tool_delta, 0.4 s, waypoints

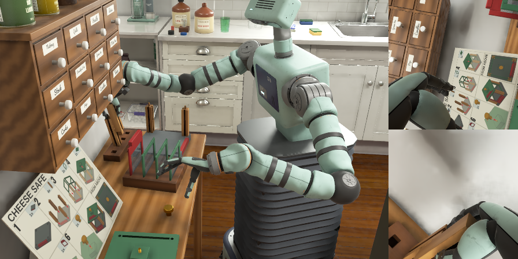R -335 673 1450, 8 100 -2, -99 8 13, 33, tips 13 17 105, 18 62 105, 4 64 107. L -59 644 925, -63 71 -32, 76 50 -41, 81, tips 13 10 103, 18 -89 104, 3 -90 105. Base. Camera 1583, 0 45 89, 100 0 0

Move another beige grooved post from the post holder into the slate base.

R500483498500500500484t500507499i499500500m500497499 L500500500t500500500i500500500m500500500 B500500500
